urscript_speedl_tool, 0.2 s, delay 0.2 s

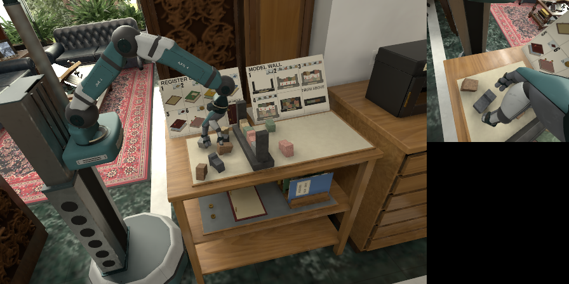R -62 604 819, 12 87 -47, -68 42 60, 67, tips 15 6 124, 24 87 125, 7 88 125. Base. Camera 733, -6 59 81, 99 11 0

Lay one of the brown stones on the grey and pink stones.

speedl(in_tool([0.122, 0.065, 0.090, -0.56, -0.52, -0.77]), a=5)
rq_move(78)
set_thumb([0.000, 0.000, 0.000])
set_index([0.000, 0.000, 0.000])
set_middle([0.000, 0.000, 0.000])
set_base([0.000, 0.000, 0.00])
